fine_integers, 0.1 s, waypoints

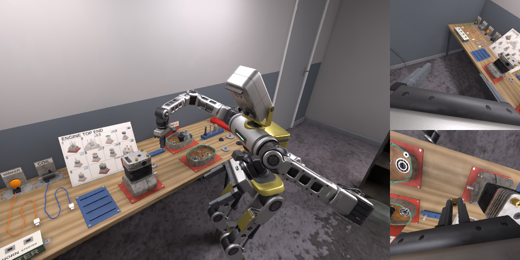R 467 -255 224, 0 0 -100, 62 78 0, 13. L 404 347 422, 80 -17 -58, -21 -98 0, 110. Base. Camera 612 797 893, -27 -84 -47, -96 29 4
46727,-25528,22416,-10400,-29634,-76,1315,40415,34665,42164,26882,-2781,13949,11000,0,0,0

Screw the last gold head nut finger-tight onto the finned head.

50089,-25831,26281,-2279,-31323,36,2,40459,34636,42174,26884,-2782,13945,11000,-49,1,-4
